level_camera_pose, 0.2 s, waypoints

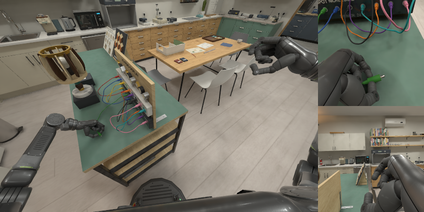R 289 154 343, -82 48 31, -7 -62 78, 16, tips 17 25 107, 17 68 108, 7 43 74, -10 40 66, -21 39 60. L -358 593 312, 40 87 -29, -58 0 -81, 1, tips 18 -35 106, 19 -56 108, 6 -45 62, -10 -43 56, -22 -42 50. Base. Head -6 47. Camera 605, 0 73 68, 100 0 0
R572538336418548531493438578016t500500500i500500500m500500500r500500500l500500500 L411648328540587471442500419001t500500500i500500500m500500500r500500500l500500500 B500500500 E500500

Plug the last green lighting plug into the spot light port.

Ri500501500l499500499 L410636328542588477455498411000t502488494i501511494m500501500r500499500
